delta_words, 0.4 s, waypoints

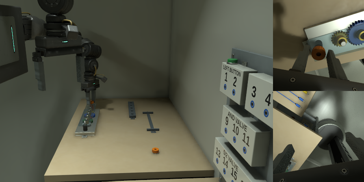R -198 160 671, 0 100 0, -64 0 -77, 110. L -255 446 1383, 0 100 0, -45 0 -89, 37. Base. Camera 517, 0 27 96, 100 0 0

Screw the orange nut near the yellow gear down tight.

R right 0 L right 0 ccw 52 B500500500
